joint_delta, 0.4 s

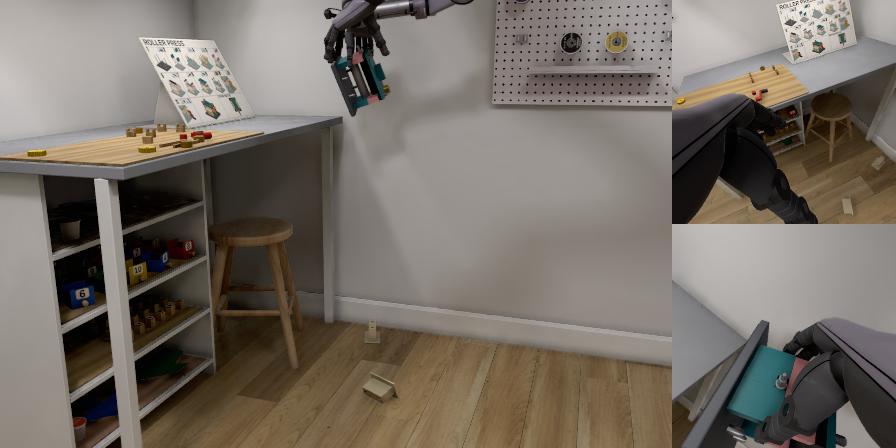R joints -20 3 104 -44 -82 97, 290 -415 995, 8 -16 -98, 1 -99 16, 66, tips 15 -1 125, 24 86 125, 5 74 125, -13 76 121, -38 96 106. L joints -55 14 135 38 -46 -8, 159 201 1014, -11 -40 -91, -98 21 3, 96, tips 15 12 123, 26 -105 124, 5 -106 125, -16 -106 122, -40 -102 103. Torso joints 779. Base. Camera -102 1687 998, 20 -95 -24, -98 -21 -1

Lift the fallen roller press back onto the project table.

R502500512491488489485t502543497i498477497m500489496r500495499l500499501 L504494498500496496500 T501 B516504488
